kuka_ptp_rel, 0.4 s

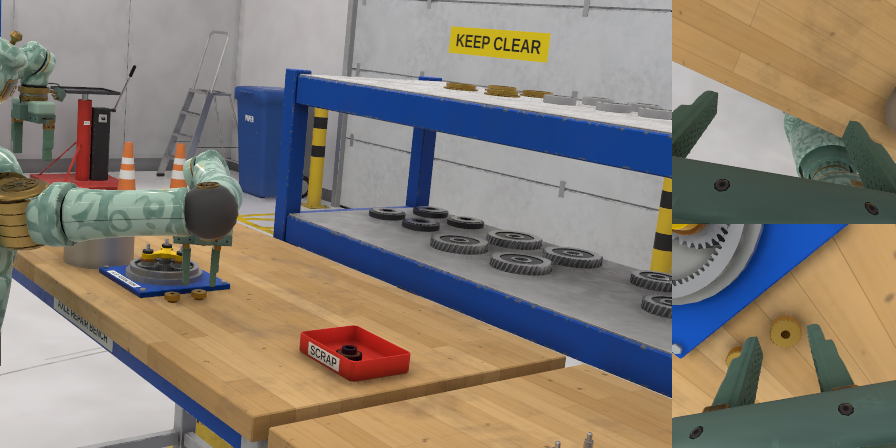R joints 121 62 -96 116 -118 113 -34, 481 -285 40, -1 0 -100, 78 -62 -1, 40. L joints 147 56 -107 94 164 -135 88, 510 338 198, 0 1 -100, 0 -100 -1, 110. Torso joints 177. Base. Camera -782 -1636 537, 76 62 -19, 64 -76 9

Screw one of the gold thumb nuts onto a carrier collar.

R: PTP_REL {A1 -2.86, A2 0.40, A3 -0.35, A4 0.59, A5 -1.06, A6 -2.85, A7 1.55}
